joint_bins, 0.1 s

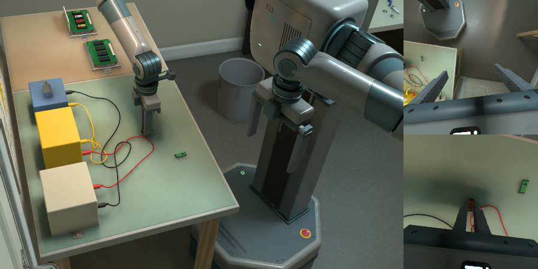R joints 90 42 -121 126 -109 66 -77, 452 -203 829, 0 0 -100, 25 97 0, 15. L joints 118 60 -94 129 -67 97 -110, 433 292 1157, 0 0 -100, 0 100 0, 128. Torso joints 739. Base. Camera 1122 790 1990, -49 -52 -70, -79 61 9

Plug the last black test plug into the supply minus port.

127 128 128 128 127 128 128 21 128 128 128 128 128 128 128 255 128 128 128 128
